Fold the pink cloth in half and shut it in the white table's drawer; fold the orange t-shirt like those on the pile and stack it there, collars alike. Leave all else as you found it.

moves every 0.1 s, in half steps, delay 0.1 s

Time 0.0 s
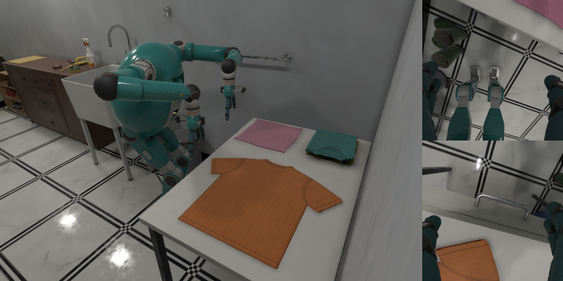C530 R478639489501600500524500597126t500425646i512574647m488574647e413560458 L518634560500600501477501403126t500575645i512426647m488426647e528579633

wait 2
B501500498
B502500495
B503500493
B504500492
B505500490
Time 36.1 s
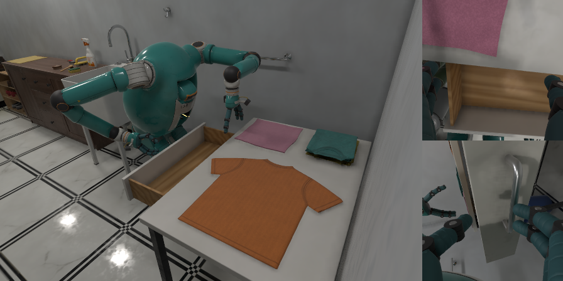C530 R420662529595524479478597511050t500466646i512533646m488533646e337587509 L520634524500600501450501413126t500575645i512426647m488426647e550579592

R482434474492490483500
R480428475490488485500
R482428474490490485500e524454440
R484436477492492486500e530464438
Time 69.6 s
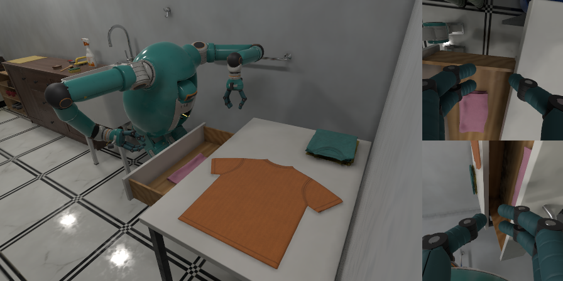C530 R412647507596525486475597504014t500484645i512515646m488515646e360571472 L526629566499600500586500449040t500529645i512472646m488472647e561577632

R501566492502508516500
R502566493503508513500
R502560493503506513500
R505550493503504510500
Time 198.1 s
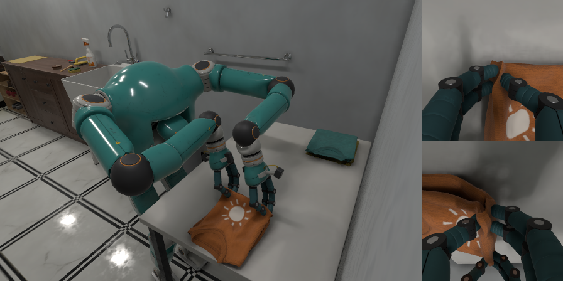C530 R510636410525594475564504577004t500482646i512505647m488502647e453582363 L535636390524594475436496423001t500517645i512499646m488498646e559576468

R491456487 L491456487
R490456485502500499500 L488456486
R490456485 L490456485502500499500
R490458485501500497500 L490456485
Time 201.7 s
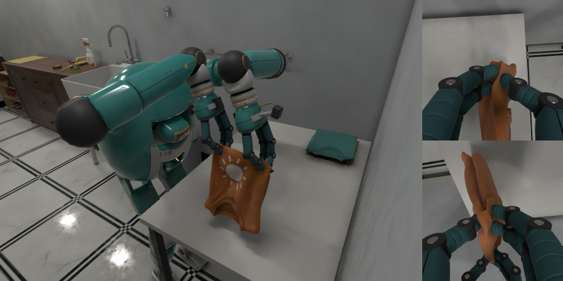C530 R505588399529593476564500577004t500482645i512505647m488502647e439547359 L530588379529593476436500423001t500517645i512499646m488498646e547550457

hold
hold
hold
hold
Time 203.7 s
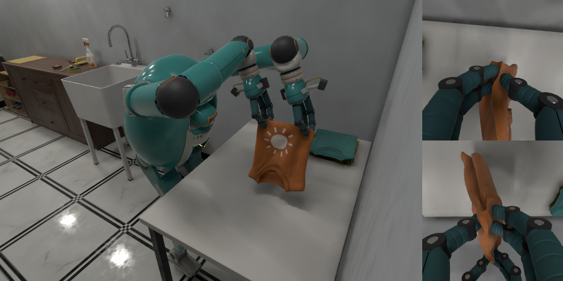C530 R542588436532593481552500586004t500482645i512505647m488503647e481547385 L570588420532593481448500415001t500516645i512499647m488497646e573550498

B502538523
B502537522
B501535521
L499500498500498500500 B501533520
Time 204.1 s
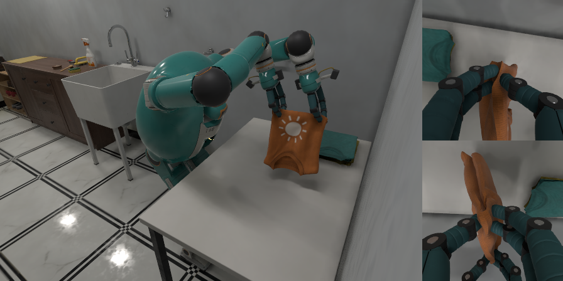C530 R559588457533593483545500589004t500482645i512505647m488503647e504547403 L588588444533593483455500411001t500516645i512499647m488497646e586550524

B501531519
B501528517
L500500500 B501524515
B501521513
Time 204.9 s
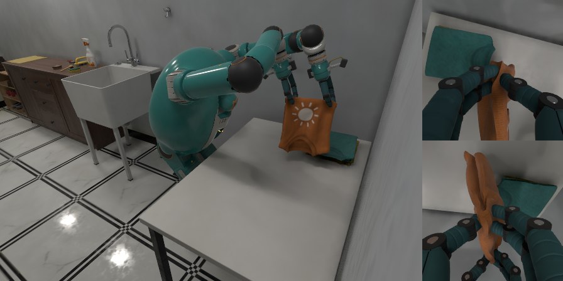C530 R573588479535593486538500593004t500482645i512505647m488503647e522547420 L603588468534593486462500407001t500516645i512499647m488497646e595550547

hold
hold
hold
hold
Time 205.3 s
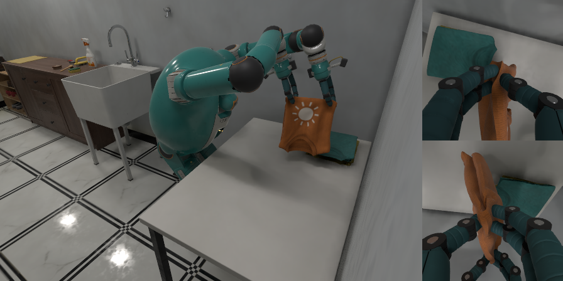C530 R573588480535593486538500593004t500482645i512505647m488503647e523547421 L603588468535593486463500407001t500516645i512499647m488497646e596550548

hold
hold
hold
hold
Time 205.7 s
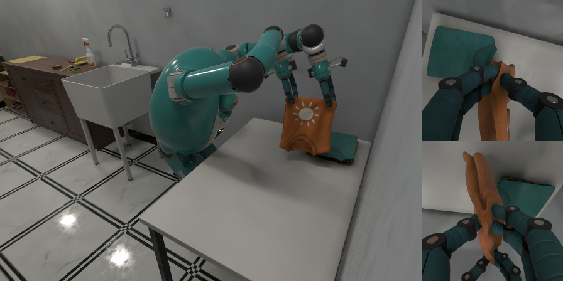C530 R574588480535593486538500593004t500482645i512505647m488503647e523547421 L603588468535593486463500407001t500516645i512499647m488497646e596550548

hold
hold
hold
hold
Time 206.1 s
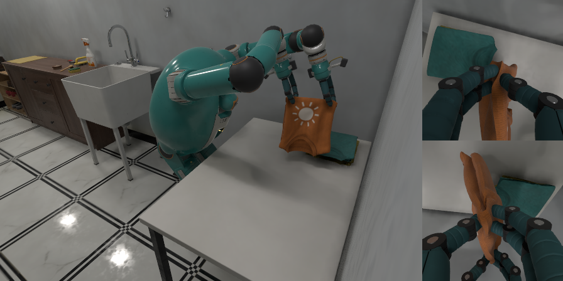C530 R574588480535593486538500593004t500482645i512505647m488503647e523547421 L603588468535593486463500407001t500516645i512499647m488497646e596550548

hold
hold
hold
hold
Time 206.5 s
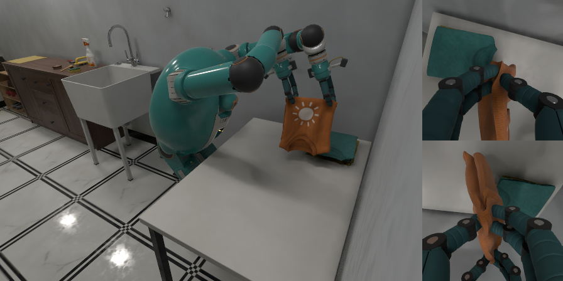C530 R574588480535593486538500593004t500482645i512505647m488503647e523547421 L603588468535593486463500407001t500516645i512499647m488497646e596550548

hold
hold
hold
hold
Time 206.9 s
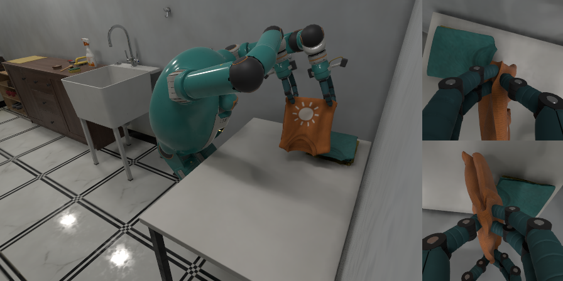C530 R574588480535593486538500593004t500482645i512505647m488503647e523547421 L603588468535593486463500407001t500516645i512499647m488497646e596550548

hold
hold
R504500499 L503498497
R508500498500502500500 L507498496500502500500
R513500496500504500500 L512496492500504500500
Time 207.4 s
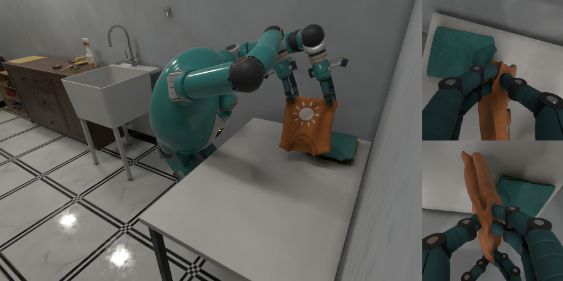C530 R574588479535593486538500592004t500482645i512505647m488503647e523547422 L604588468534593486462500408001t500516645i512499647m488497646e596550548

R519500494500506500500 L520494490500506500500
R526502497500508500500 L524492489499508498500
R530502497500508500500 L528492488499508498500
R533500499499508498500 L528492490498508499500
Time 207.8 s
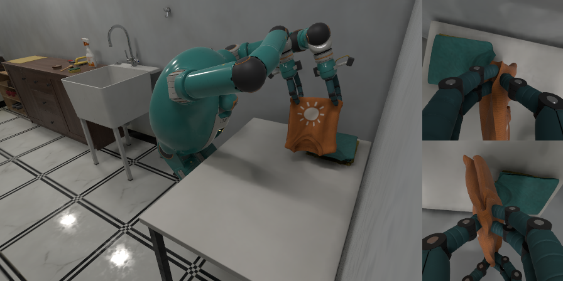C530 R579588479534593484543500591004t500482645i512505647m488503647e525547423 L608587466534593485458500409001t500516645i512499647m488497646e595550547

R534500501499508498500 L529494492498510499500
R535502504499508498500 L529496493499510498500
R535504506499508498500 L529498493499508498500
R534504509500508500500 L529500498500506500500
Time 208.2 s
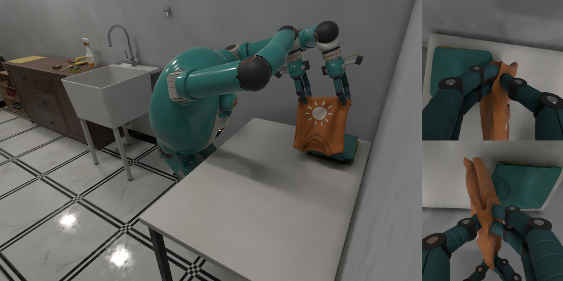C530 R587588479534592482549500587004t500482645i512505647m488503647e530548428 L615585464534592481451500413001t500516645i512499646m488497646e595550547

R534504511500506500500 L530500502500506500500
R538506516499506498500 L533500507499506498500
R539510520499506498500 L536502510499506498500
R535510521499504498500 L533504513500506500500
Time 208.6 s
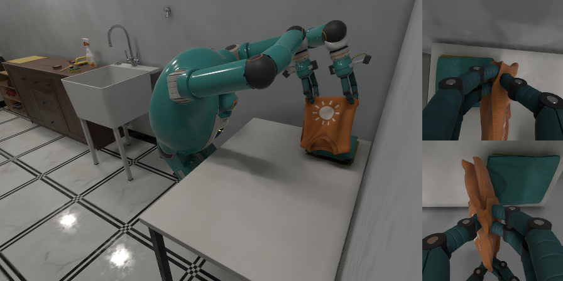C530 R594589482533592480552500585004t500482645i512505647m488503647e533549432 L621586465533592480448500415001t500516645i512499646m488497646e596550548

R530508518499504498500 L527504513
R522506512 L520502511498502501500
R515504508500502500500 L514500506
R507502504 L507500502499502498500
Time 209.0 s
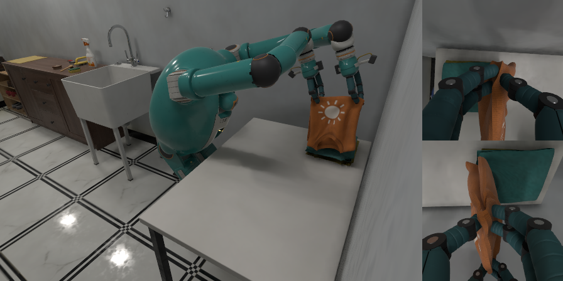C530 R600591485533592479555500584004t500482645i512505647m488503647e538550438 L626586467532592478445500416001t500516645i512499646m488497646e598552551

hold
R498500501
hold
hold
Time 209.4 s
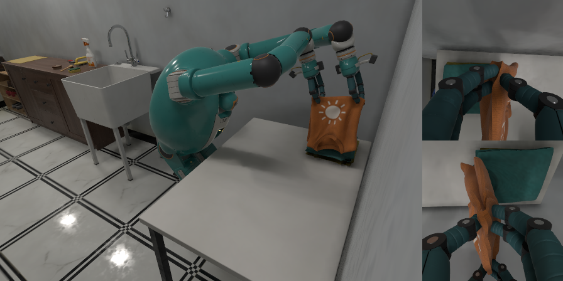C530 R601591485533592479555500584004t500482645i512505647m488503647e538550439 L627586467533592478445500417001t500516645i512499646m488497646e598552552

hold
hold
hold
L500498500501500502500
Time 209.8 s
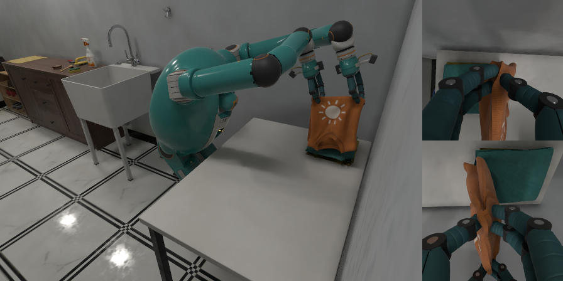C530 R601591485533592479555500584004t500482645i512505647m488503647e538550439 L627586467533592478445500417001t500516645i512499646m488497646e598552552

hold
hold
hold
hold
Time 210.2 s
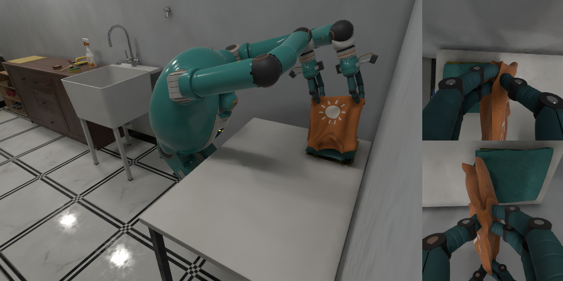C530 R601591485533592479555500584004t500482645i512505647m488503647e538550439 L627586467532592478445500417001t500516645i512499646m488497646e598552551

hold
hold
L498502501
R498502499 L498506499
R495504497 L497510497
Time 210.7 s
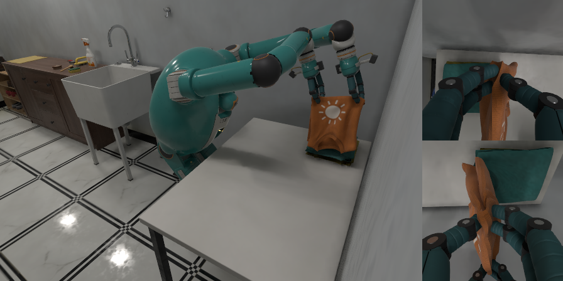C530 R601591485533592479555500584004t500482645i512505647m488503647e538550439 L627586467532592478445500417001t500516645i512499646m488497646e598552551

R494506495 L494512495
R494508495 L493516496
R493510496 L491520498
R493512496498502501500 L493526498
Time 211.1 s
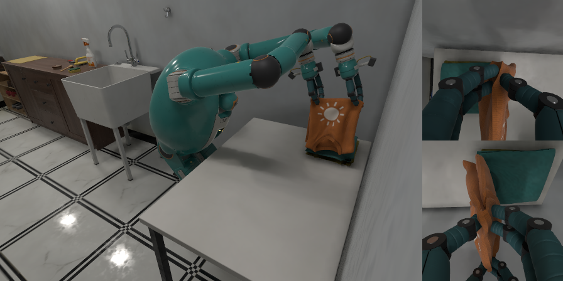C530 R599592485533592479555500584004t500482645i512505647m488503647e538550437 L626589467532592478445500417001t500516645i512499646m488497646e598553551

R493514498 L494528500
R496518501 L494530500
R496520501499500498500 L498530501
R499522504498500499500e503504503 L501530504496500501500
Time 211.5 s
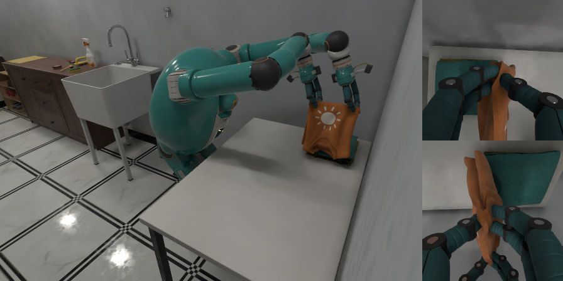C530 R598596484533592478556500583004t500482645i512505647m488503647e538553436 L624596466532592479445500417001t500516645i512499646m488497646e599557552

R504524507496500501500e507502510 L504528507494500502500
R510526514495500504500 L508528514494500502500
R511530518493500504500 L512530519492500502500
R515530523492500502500 L515528523492500502500
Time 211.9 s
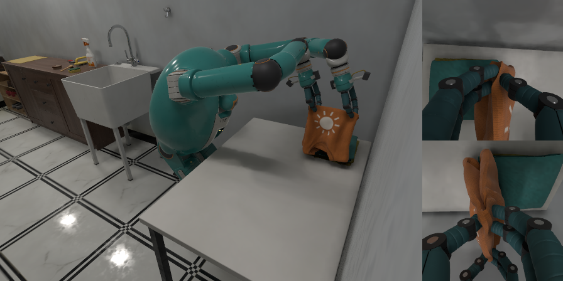C530 R599601485532592475556503583004t500482645i512505647m488503647e539553438 L625601468532592476445497417001t500516645i512499646m488498646e601560555

R516530527492500502500 L518528526493500504500
R516530525494500502500 L517530524493500504500
R515528523494498502500 L515530523495500504500
R514530521492498502500 L513528521494500502500
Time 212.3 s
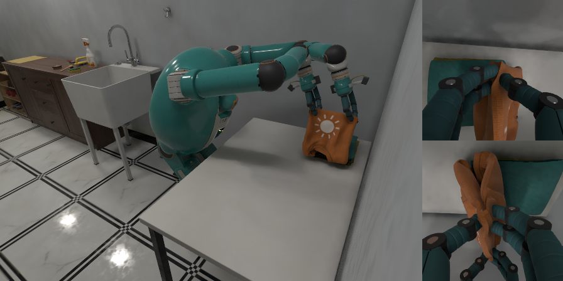C530 R603608491530591470555509583004t500482645i512505646m488503647e545557448 L629608474530591470445491417001t500516645i512499646m488498646e604565565

R513528521492500502500 L515528523492500502500
R513528523494500502500 L515528523493500504500
R515528523494500502500 L515526523495500504500
R515528523494500502500 L514528521494500502500
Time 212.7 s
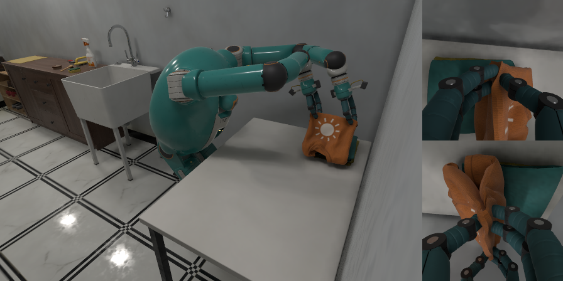C530 R605614495529590466555514582004t500482645i512505646m488503647e547559453 L631614478528590467446486417001t500516645i512499646m488498646e606569571

R515526523494500502500 L515526523492500502500
R513522521494498502500 L514524521494500502500
R511518518494498502500 L511520518496500501500
R508516512496500501500 L508516514496498501500
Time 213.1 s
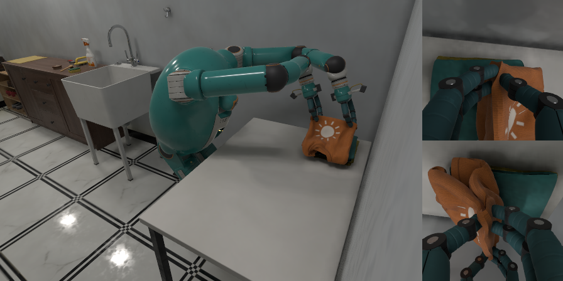C530 R608619500527589462554518582004t500482645i512504646m488503647e550562461 L634619482527589463446482418001t500516645i512499646m488498646e607573577

R507514510 L508512512497498503500
R505508509498500501500 L506508507
R504504505 L504506505498500501500
R502502501
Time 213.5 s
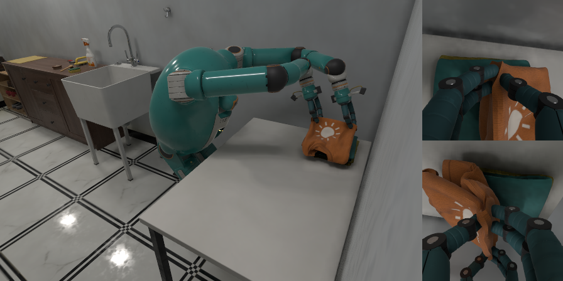C530 R610622502526588460554521581004t500482645i512504646m488503647e551564466 L636622485526588461447479418001t500516645i512499646m488498646e607574581

hold
hold
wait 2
R501500504 L502500501
R504500505 L506500505
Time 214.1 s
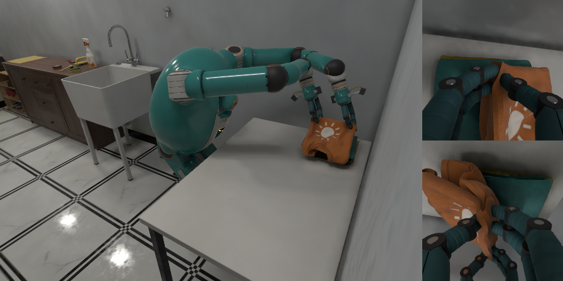C530 R610622502526588460554521581004t500482645i512504646m488503647e551564466 L636622485526588460447479418001t500516645i512499646m488498646e607575581

R509500510 L510502507
R512500513 L514502511499500498500
R513502515498500499500 L517502514
R515504516 L517504516498500499500
